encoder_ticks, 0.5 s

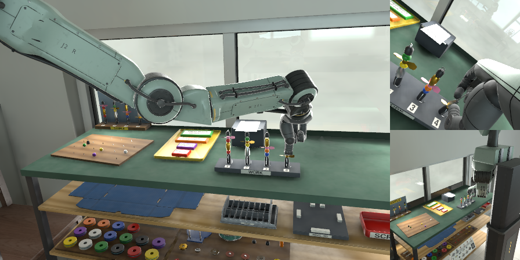R joints 56 45 49 36 -74 -64, 582 -516 69, 6 1 -100, 100 7 6, 5, tips 22 39 129, 24 74 131, 8 52 87, -13 49 79. Torso joints 672. Base. Camera -364 -591 466, 88 35 -32, 35 -94 -6
2685,2562,2600,2453,1204,1323,5,22,39,129,24,74,131,8,52,87,-13,49,79,672,0,0,2048

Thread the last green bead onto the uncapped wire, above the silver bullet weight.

2685,2560,2658,2445,1158,1356,5,22,39,129,23,74,131,8,52,90,-13,49,79,672,0,0,2048
